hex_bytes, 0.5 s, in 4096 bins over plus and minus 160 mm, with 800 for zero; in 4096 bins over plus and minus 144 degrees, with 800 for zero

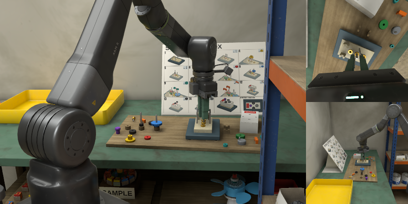R 153 392 1104, 0 100 0, 31 0 -95, 15. Base. Camera 467, -1 30 96, 100 4 0

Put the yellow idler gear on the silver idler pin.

7E27F3626800800800E0E800800800
